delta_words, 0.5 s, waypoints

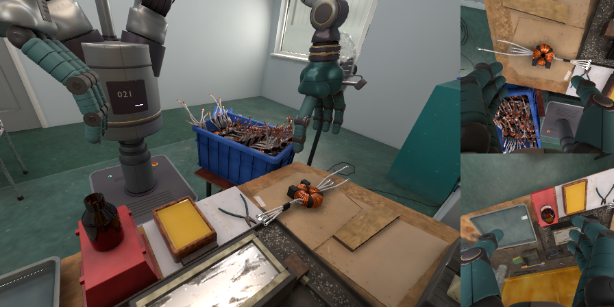R -334 170 334, 5 100 -8, 94 -2 34, 171, tips 0 -103 232, 37 96 234, 0 96 234, -37 96 234. L 308 294 651, 13 99 -5, -71 6 -71, 170, tips 0 103 232, 37 -96 235, 0 -96 235, -37 -96 235. Camera 558, 3 51 86, 100 -6 0

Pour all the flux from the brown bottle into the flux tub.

R right 3 down 21 away 11 tipnear 5 cw 20 tipright 6 close 37t500516499i500476500m500476500r500476500 L right 5 down 78 near 24 tipnear 5 ccw 12 tipright 11 close 16t500495500i500506500m500506500r500506500
